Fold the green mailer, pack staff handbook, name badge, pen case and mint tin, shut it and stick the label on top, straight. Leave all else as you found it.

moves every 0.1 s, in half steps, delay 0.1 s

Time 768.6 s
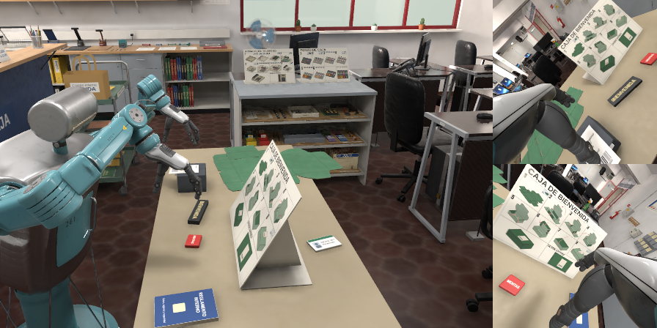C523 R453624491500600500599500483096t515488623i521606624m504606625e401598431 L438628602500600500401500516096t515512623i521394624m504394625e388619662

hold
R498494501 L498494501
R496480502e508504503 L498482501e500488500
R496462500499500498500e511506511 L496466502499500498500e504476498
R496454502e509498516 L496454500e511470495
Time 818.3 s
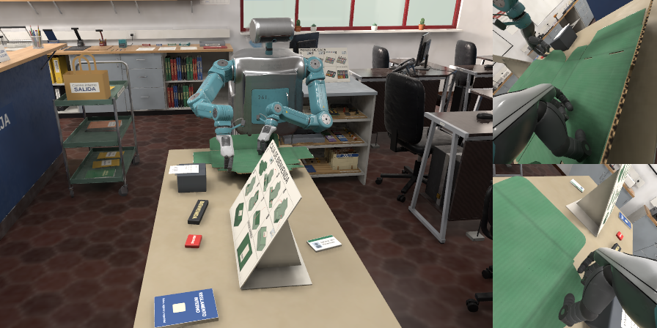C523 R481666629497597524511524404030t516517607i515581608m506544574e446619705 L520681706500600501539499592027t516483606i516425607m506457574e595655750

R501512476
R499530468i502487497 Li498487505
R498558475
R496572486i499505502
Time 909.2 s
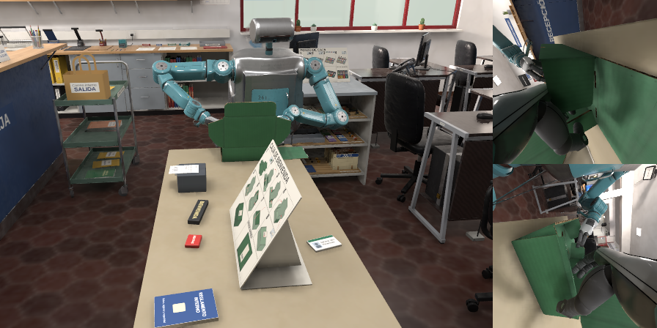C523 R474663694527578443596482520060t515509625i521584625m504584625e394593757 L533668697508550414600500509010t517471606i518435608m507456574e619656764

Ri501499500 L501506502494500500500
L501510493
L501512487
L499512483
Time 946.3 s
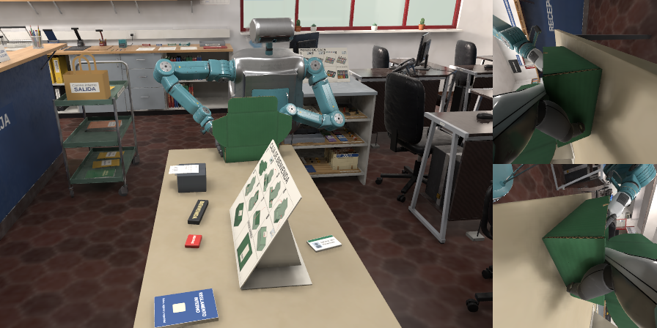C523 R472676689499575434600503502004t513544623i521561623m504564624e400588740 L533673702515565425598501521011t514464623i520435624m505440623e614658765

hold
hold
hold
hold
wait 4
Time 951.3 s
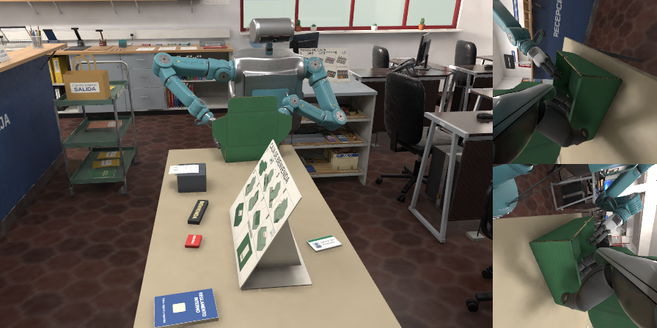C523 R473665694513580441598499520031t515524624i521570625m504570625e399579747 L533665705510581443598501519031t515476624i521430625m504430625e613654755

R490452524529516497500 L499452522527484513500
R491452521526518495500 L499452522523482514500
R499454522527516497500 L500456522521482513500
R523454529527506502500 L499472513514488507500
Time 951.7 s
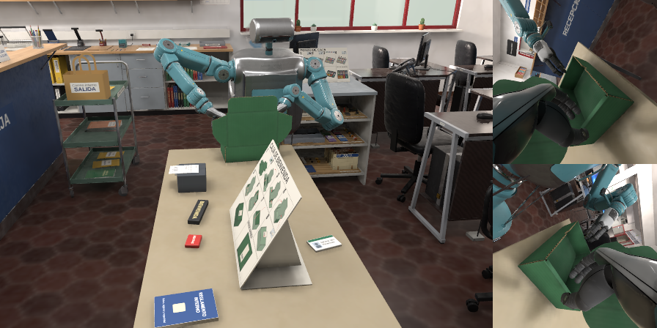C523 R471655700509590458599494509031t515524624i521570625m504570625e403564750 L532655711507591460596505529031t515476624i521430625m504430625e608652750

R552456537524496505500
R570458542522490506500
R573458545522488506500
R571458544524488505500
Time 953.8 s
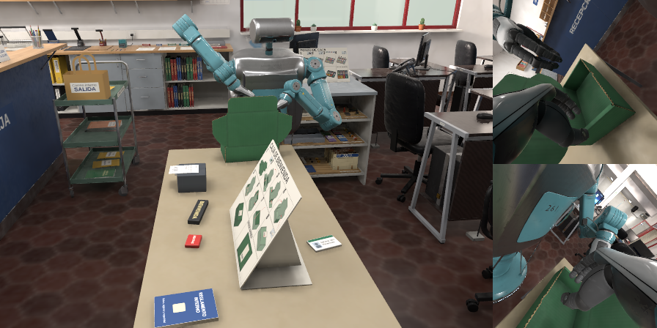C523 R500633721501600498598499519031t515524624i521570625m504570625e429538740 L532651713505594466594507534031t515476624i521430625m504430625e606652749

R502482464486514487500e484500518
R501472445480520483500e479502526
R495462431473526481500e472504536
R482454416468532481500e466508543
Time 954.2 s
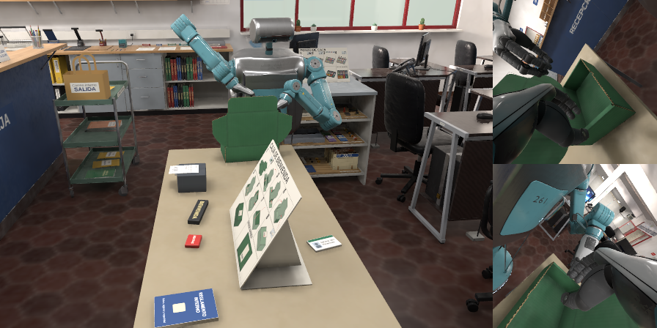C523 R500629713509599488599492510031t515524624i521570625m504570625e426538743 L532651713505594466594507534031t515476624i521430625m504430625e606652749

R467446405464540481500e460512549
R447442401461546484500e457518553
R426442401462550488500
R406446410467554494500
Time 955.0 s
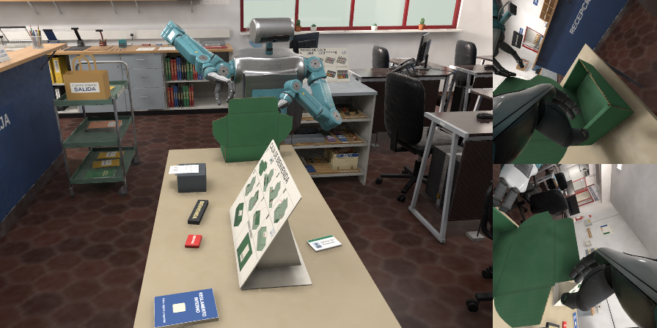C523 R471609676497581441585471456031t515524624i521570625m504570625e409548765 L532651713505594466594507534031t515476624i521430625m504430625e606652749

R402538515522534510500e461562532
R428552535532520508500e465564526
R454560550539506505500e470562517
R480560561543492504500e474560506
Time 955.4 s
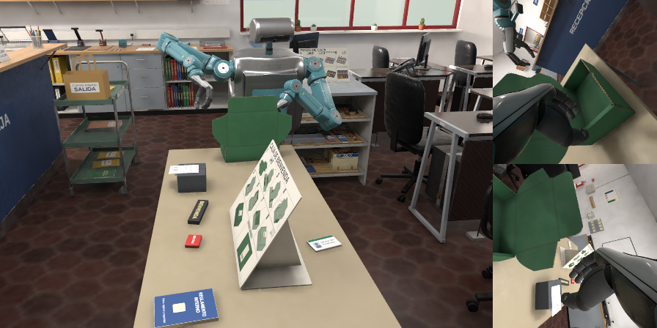C523 R449616679479587456572484433031t515524624i521570625m504570625e400561772 L532651713505594466594507534031t515476624i521430625m504430625e606652749

R504554566543480499500e478556500
R522542567541472494500e482552494
R532532567536466492500e487548490
R535520563530462489500e489542489
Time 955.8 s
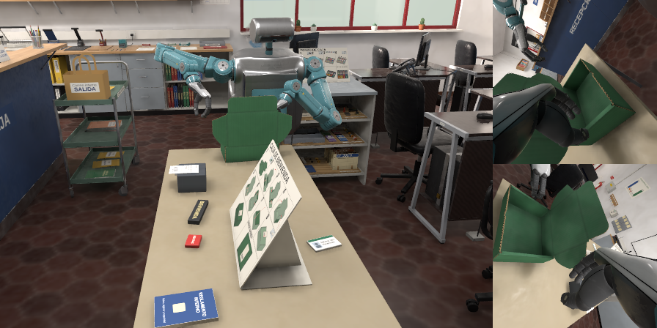C523 R449628693484597481580502440031t515524624i521570625m504570625e396573773 L532652713505594466594507534031t515476624i521430625m504430625e606652749

R534512555525462487500e491538489
R532504545518466486500e496526486
R526500537514472487500e497520488
R518498527510478492500e498516490
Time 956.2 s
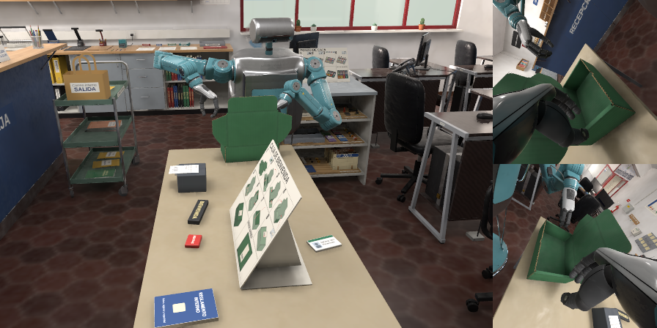C523 R456631705495600495593503464031t515524624i521570625m504570625e394580771 L532652713505594466594507534031t515476624i521430625m504430625e606652749

R511498515507486495500
R505500507
hold
hold
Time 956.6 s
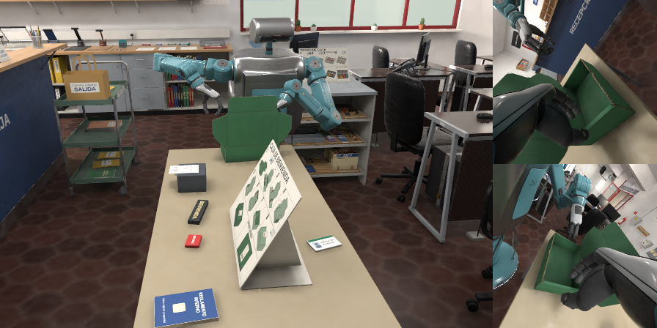C523 R459630709500600500597500475031t515524624i521570625m504570625e394582770 L532651713505594466594507534031t515476624i521430625m504430625e606652749

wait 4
R501500502
hold
hold
hold
L532488499510490504500
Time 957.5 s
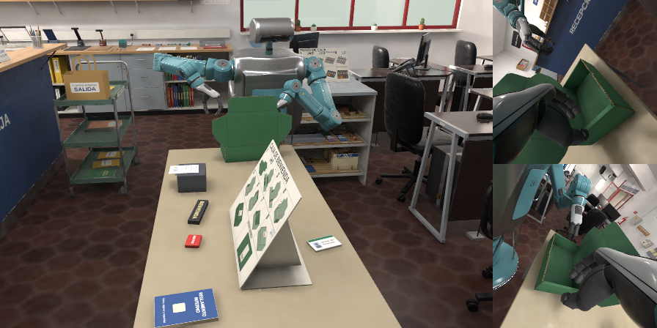C523 R459630709500600500597500475031t515524624i521570625m504570625e394582770 L532651713505594466594507534031t515476624i521430625m504430625e606652749

L565478501522478506500
L582474500527472508500
L582474500527472508500e559476501
L582474500525472509500e581458501
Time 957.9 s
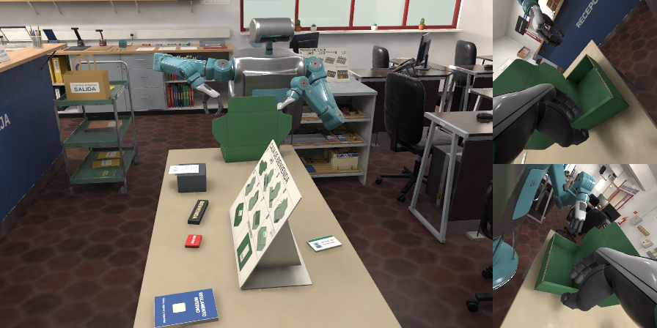C523 R460630709500600500597500475031t515524624i521570625m504570625e394582770 L543648713505598479589506546031t515476624i521430625m504430625e611651750

L586472498525474509500e591446505
L590470501520480507500e591446520
L595470504515486505500
L600468506508492503500
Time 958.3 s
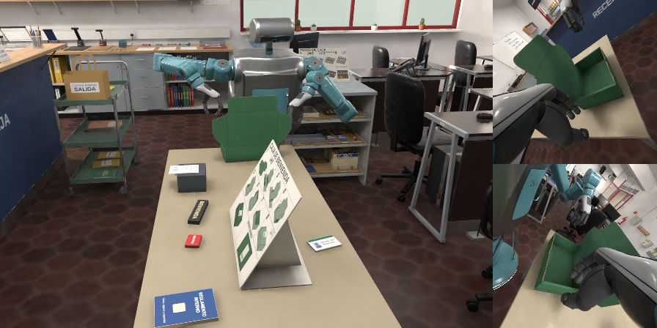C523 R459630709500600500597500475031t515524624i521570625m504570625e394582770 L561642714501600496579501562031t515476624i521430625m504430625e629641752

L604468504
L606468505
L600470506
L564480503
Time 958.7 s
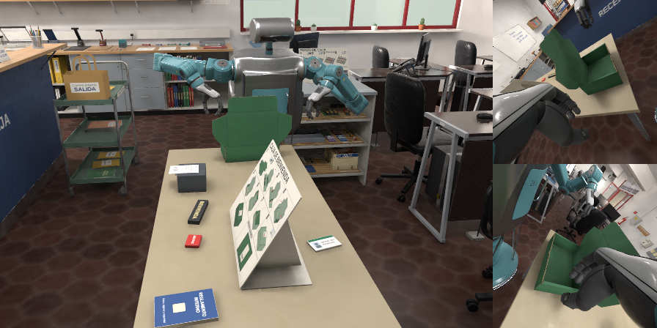C523 R459631709500600500597500475031t515524624i521570625m504570625e394582770 L582635715499600500576501565031t515476624i521430625m504430625e644634763

hold
hold
hold
L500500500
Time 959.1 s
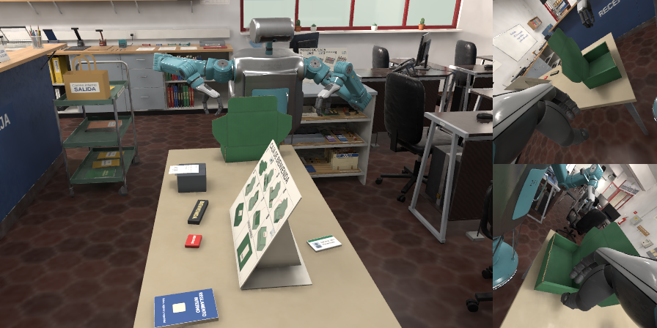C523 R459631709500600500597500475031t515524624i521570625m504570625e394582770 L590633715500600500576500564031t515476624i521430625m504430625e648631768

B500501498
B500504494
B500510488
B499516481
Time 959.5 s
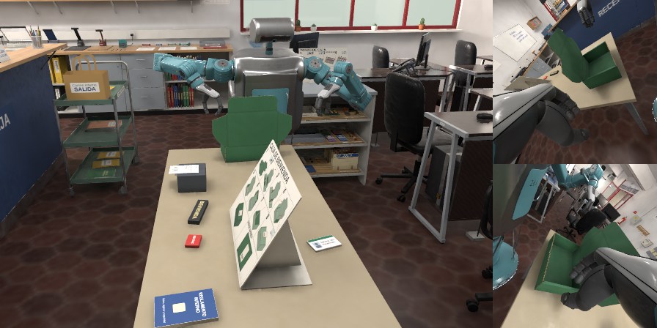C523 R459631710500600500597500474031t515524624i521570625m504570625e394582771 L590633715500600500577500564031t515476624i521430625m504430625e648631767

B499521474
B500525467
B500530461
B500534456
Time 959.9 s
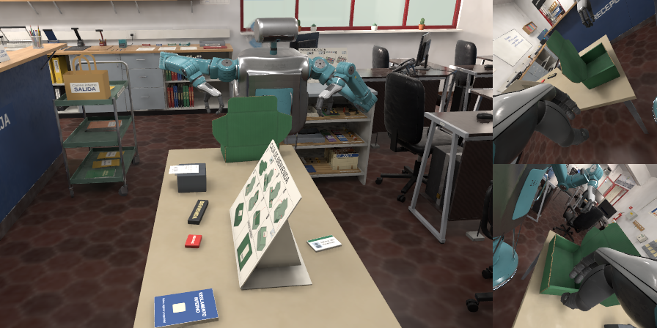C523 R461630717500600500594500467031t515524624i521570625m504570625e400582783 L592633712500600500581500558031t515476624i521430625m504430625e653631759

B500539451
B500543445
B500547440
B501550436
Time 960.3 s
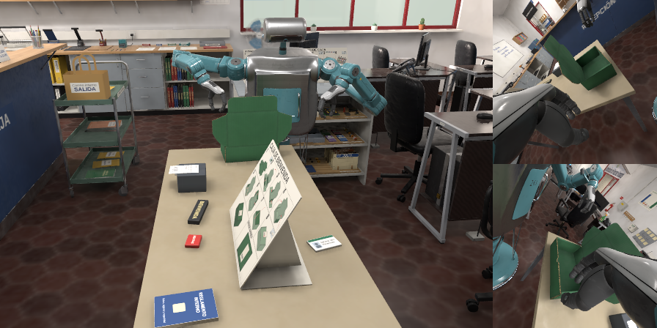C523 R465631730500600500588500453031t515524624i521570625m504570625e415582804 L593633705500600500589500545031t515476624i521430625m504430625e661631743

B501553432
B501556428
R500500500 B502559424
B502561422
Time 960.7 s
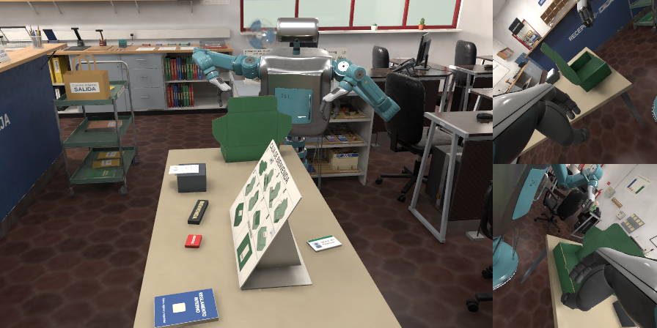C523 R473631746500600500577500436031t515524624i521570625m504570625e440582829 L594633696500600500597500526031t515476624i521430625m504430625e669631719

B502563420
B502564418
B502565416
B502566416
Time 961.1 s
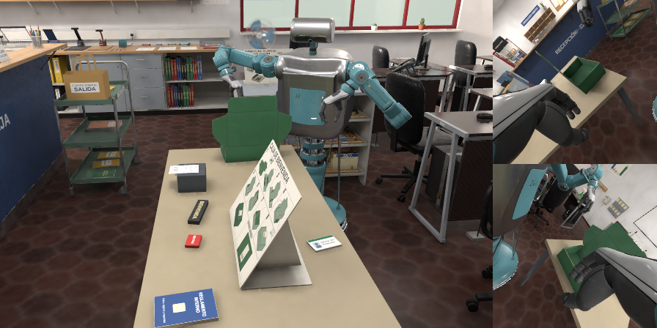C523 R488630763500600500559500419031t515524624i521570625m504570625e475582851 L593633685500600500600500502031t515476624i521430625m504430625e671631689

B502566416
B502565416
B502565417
B502564419
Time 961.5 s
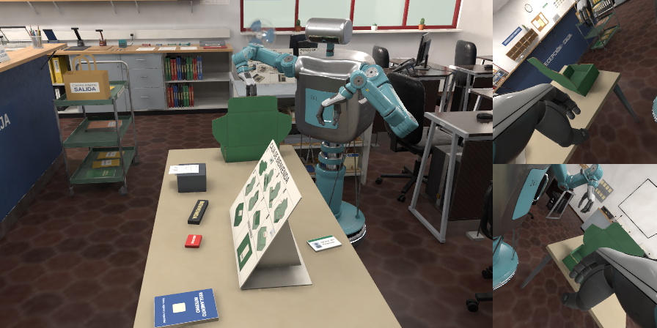C523 R507630776500600500537500407031t515524624i521570625m504570625e518582865 L589633674500600500597500476031t515476624i521430625m504430625e665631658

B502562421
B502560423
B502558425
B501555429
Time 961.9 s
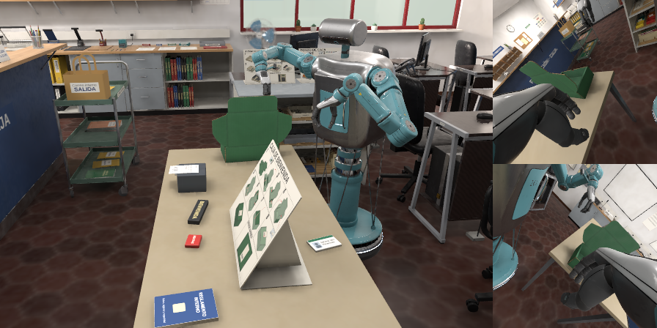C523 R528630784500600500513500401031t515524624i521570625m504570625e559582867 L582633664500600500589500453031t515476624i521430625m504430625e652631631

B501552433
B500548438
B500545442
B500541447
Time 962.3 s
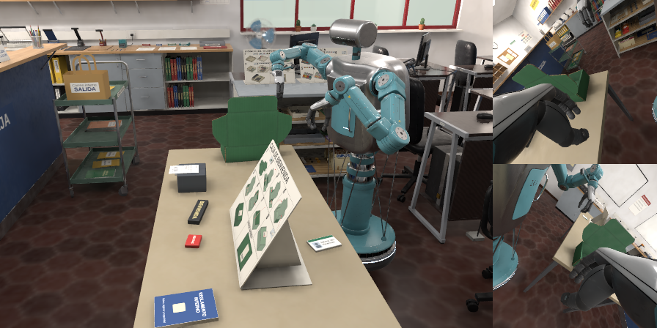C523 R546630786500600500492500400031t515524624i521570625m504570625e594582862 L575633658500600500577500436031t515476624i521430625m504430625e637631611

B500537453
B500533459
B500528464
B500523470
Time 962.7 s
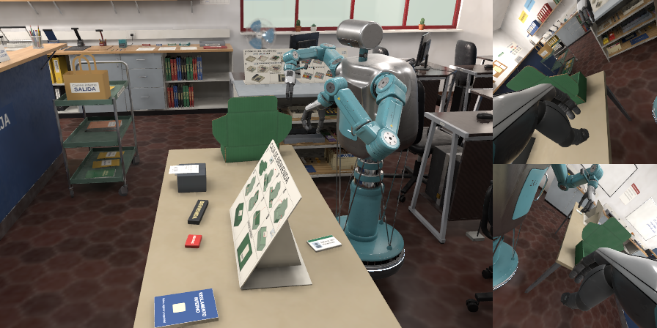C523 R559630785500600500478500402031t515524624i521570625m504570625e618582853 L569633655500600500567500426031t515476624i521430625m504430625e624631599

B499518477
B499513483
B500508490
hold
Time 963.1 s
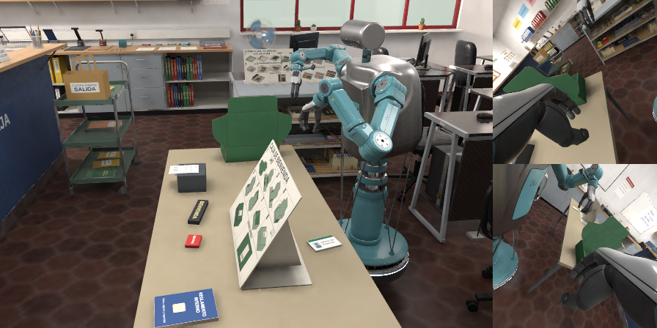C523 R566630784500600500471500404031t515524624i521570625m504570625e630582847 L566633653500600500561500421031t515476624i521430625m504430625e616631594

B499503499
B498506498
B497511496
B497516495
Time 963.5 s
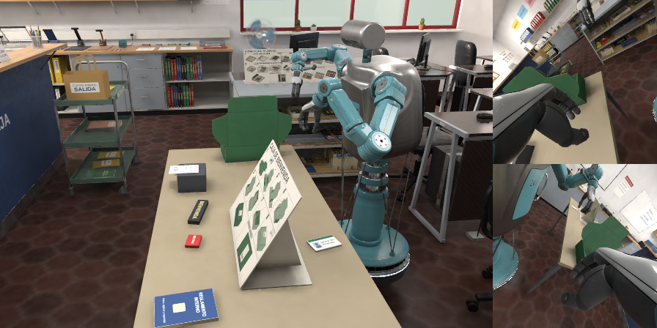C523 R567631784500600500470500405031t515524624i521570625m504570625e631582846 L566633653500600500560500420031t515476624i521430625m504430625e616631592

B496521494
B495526493
B494530491
B493533490
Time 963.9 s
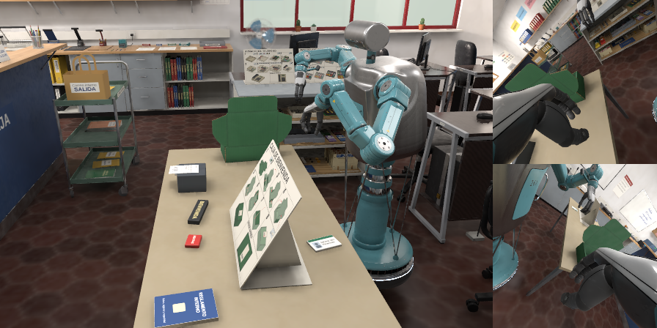C523 R571631777500600500468500405031t515524624i521570625m504570625e636582838 L568633646500600500559500419031t515476624i521430625m504430625e616631585

B493537489
B492541488
B491545486
B491549485
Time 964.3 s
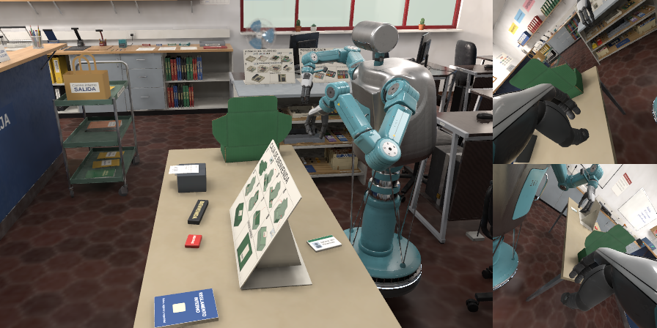C523 R578631764500600500465500406031t515524624i521570625m504570625e646582823 L571633633500600500556500417031t515476624i521430625m504430625e617631571

B490552484
B489555484
B489558483
B489560482
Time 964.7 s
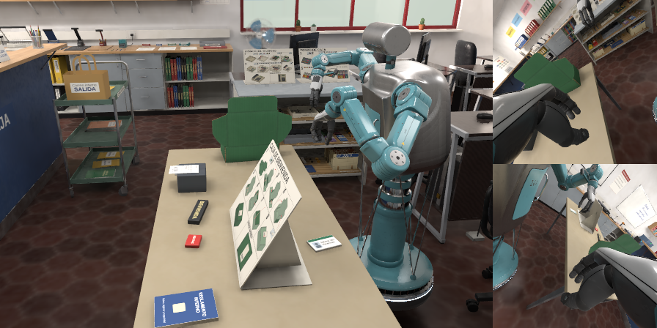C523 R588631746500600500460500408031t515524624i521570625m504570625e658582802 L574633616500600500552500415031t515476624i521430625m504430625e617631551

B488563481
B487565480
B487567480
B487569480
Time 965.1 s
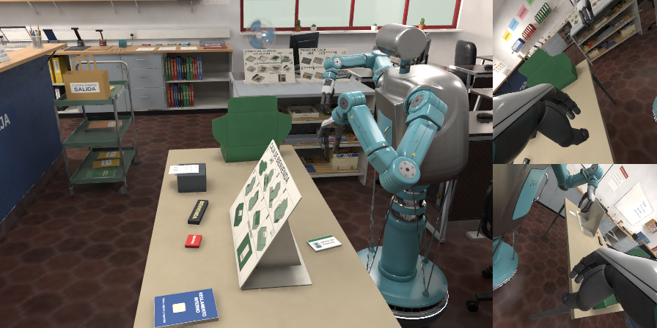C523 R598631723500600500455500411031t515524624i521570625m504570625e671582775 L577633594500600500547500412031t515476624i521430625m504430625e616631527

B487571479
B486572478
B486573478
B486573478
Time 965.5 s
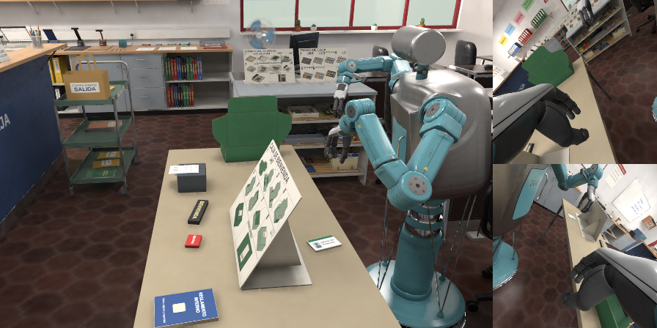C523 R608631697500600500450500414031t515524624i521570625m504570625e685582744 L579633570500600500541500409031t515476624i521430625m504430625e614631500

B486573478
L500500500 B486574478
B486574478
B487573478
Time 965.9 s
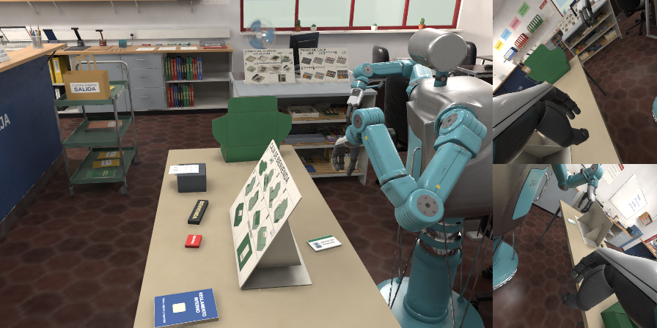C523 R617631669500600500444500417031t515524624i521570625m504570625e696582711 L579633544500600500535500406031t515476624i521430625m504430625e609631473

B487572479
B487571479
B486569479
B487567479
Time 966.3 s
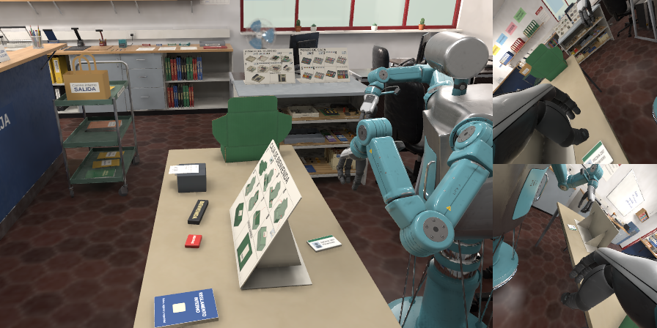C523 R624631641500600500439500421031t515524624i521570625m504570625e705582678 L577633519500600500529500404031t515476624i521430625m504430625e603631445

B487566480
B488564481
B488562482
B489559483
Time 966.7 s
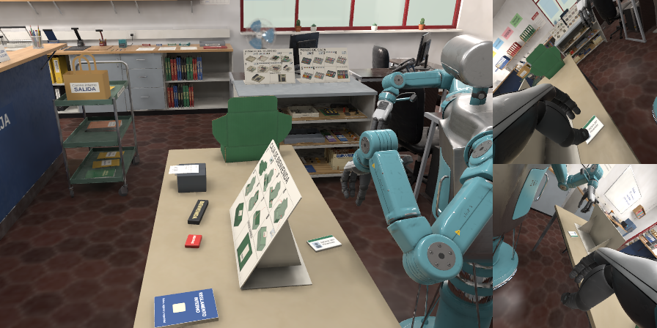C523 R628630615500600500434500425031t515524624i521570625m504570625e712582647 L574633496500600500523500403031t515476624i521430625m504430625e595631421

B489556483
B490552484
B490549485
B491546486
